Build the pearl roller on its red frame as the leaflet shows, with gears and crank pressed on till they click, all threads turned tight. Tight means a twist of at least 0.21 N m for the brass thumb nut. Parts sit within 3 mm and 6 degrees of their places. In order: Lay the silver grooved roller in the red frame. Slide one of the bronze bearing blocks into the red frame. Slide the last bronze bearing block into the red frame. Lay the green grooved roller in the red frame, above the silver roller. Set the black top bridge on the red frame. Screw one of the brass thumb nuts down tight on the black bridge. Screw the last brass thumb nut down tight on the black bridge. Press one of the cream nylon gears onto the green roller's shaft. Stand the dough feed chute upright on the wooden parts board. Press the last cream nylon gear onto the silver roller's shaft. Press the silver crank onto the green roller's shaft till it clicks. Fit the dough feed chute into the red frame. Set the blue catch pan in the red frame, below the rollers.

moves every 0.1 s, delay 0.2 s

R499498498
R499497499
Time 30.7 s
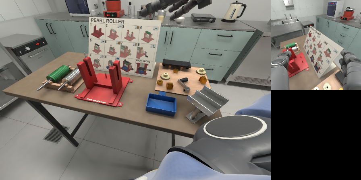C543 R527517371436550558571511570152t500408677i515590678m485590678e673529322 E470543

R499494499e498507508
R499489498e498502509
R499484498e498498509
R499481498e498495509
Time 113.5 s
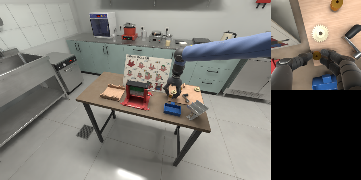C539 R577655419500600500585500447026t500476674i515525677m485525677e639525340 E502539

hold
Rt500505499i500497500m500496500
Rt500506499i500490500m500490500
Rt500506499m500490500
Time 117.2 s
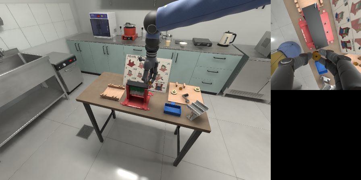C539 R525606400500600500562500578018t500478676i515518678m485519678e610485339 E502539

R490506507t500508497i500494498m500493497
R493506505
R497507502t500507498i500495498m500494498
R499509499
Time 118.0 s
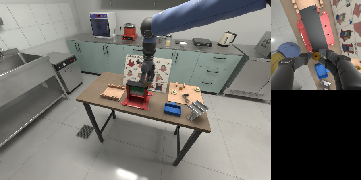C539 R522613403500600500562500578018t500478676i515518678m485519678e606490343 E502539

hold
Rt500506498i500496499
R499501499
hold
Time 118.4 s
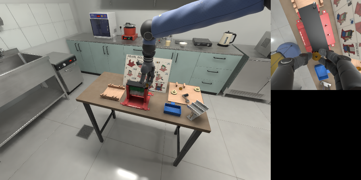C539 R522615404500600500562500578018t500478676i515518678m485519678e606490344 E502539

R499501499500501500500t500509497i500494498m500492498
R499501499500509500500t500517493i500487495m500486495
R499501499500520500500t500524489i500482493m500480492
R499501499500534500500i500482493
R499501499500544501500t500525489i500482493m500480492e506514505
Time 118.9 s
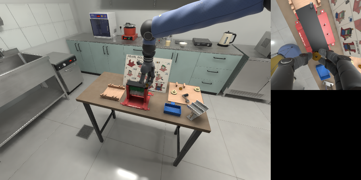C539 R522615404500600500573500568016t500479676i515517677m485518678e607492344 E502539

R499500499500548501500m500479492
R499500499500549500500
R499501499499549500500
R499500498500549500500e504516506
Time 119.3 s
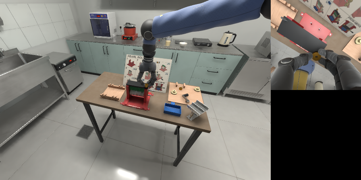C539 R522615404500600501600500505015t500479676i515516677m485518677e609497346 E502539

R499500498500550500500
R499500498500550501500e506515504
R499500498500549501500
R499500498500549500500
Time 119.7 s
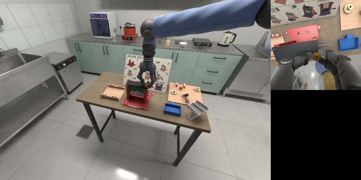C539 R522615404500600500576500436015t500479676i515516677m485518678e612503347 E502539

R498500498500549500500t500523489i500484493m500481492
R498500498500548500500e503513504
R498500498500547500500
R498500498500546500500e502510503
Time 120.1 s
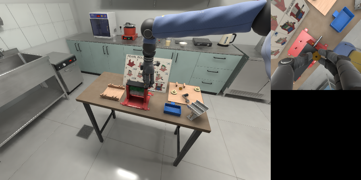C539 R522615404500600500513500401015t500479676i515516677m485518677e613508349 E502539

R498500498500545501500t500525489i500483493m500480492e499496499
R498500498500544501500e499495499
R498500498500545500500
R498500498500546500500
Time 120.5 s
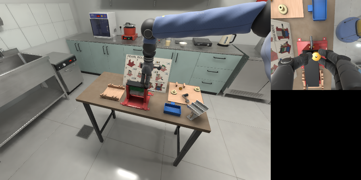C539 R522615404500600500448500415015t500479676i515516677m485518677e613508349 E502539

R497500498500546500500e500501500
R497500498500544501500e497493498
R497500498500544500500
R498500499500545500500e502510503
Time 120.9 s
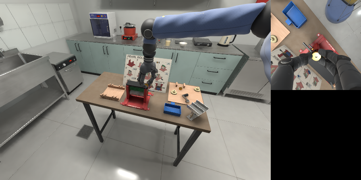C539 R522615403500600500405500468015t500479676i515516677m485518677e613508349 E502539

R498500499500546501500e501506502
R497500499500546501500e497496500
R498500499500544500500e498498500
R498500499500543500500
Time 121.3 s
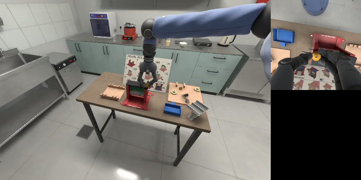C539 R522615403500600500406500535015t500479676i515516677m485518677e613508349 E502539

R498500499500543501500e503511503
R498500500500543501500e500499500
R498500499500544500500e497494499
R498500499500543500500
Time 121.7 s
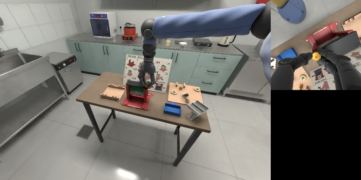C539 R522615403500600500447500585015t500479676i515516677m485518677e613509349 E502539

R498500500500532501500
R499500500500515501500t500524489i500484494e501504501
R499500499
hold
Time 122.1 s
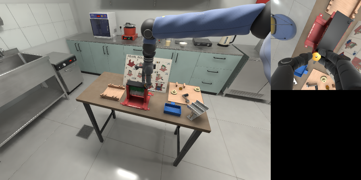C539 R522615403500600500490500600015t500479676i515516677m485518677e614509349 E502539

Rt500523490i500485494m500481493
Rt500511496i500493498m500491497
R499500499500499500500t500499500i500500501m500500501e497496500
R499500499500498499500t500498500i500502500m500501500e496493499
R499500499500496499500t500498500i500503500m500503500e498497500
